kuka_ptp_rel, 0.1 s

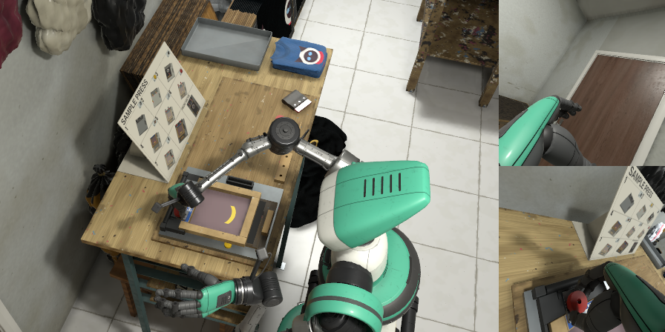R joints 115 17 -108 77 75 -92 106, 607 -91 85, -5 2 -100, 66 -75 -5, 26, tips 15 25 124, 25 66 126, 6 65 125, -10 42 56, -22 42 51. L joints 57 14 8 144 -11 -93 67, 450 325 457, 99 -12 -9, -15 -89 -44, 96, tips 15 12 123, 21 -106 124, 4 -106 125, -13 -107 122, -28 -104 102. Torso joints 222. Base. Camera 166 878 1640, 14 -61 -78, -96 -26 4

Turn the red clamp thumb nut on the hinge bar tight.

R: PTP_REL {A1 -1.82, A2 -4.24, A3 0.78, A4 -8.65, A5 1.96, A6 -5.15, A7 5.59}
R: GRIP(11.0)
L: PTP_REL {A1 0.02, A2 0.00, A3 -0.06, A4 0.04, A5 -0.04, A6 -0.05, A7 0.01}
